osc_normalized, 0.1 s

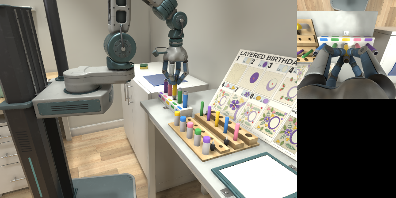R 467 50 132, 0 0 -100, 52 86 0, 14, tips 0 -17 156, 16 0 158, 0 16 157, -17 0 157. Base. Camera 255 -813 406, 9 92 -38, 99 -11 -3

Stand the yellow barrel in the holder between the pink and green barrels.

[-0.004, 0.000, -0.025, 0.000, 0.000, 0.000, 1.00, 0.000, 0.000, 0.000, 0.000, 0.000, 0.000, 0.000, 0.000, 0.000, 0.000, 0.000, 0.000, 0.000, 0.000, 0.000]
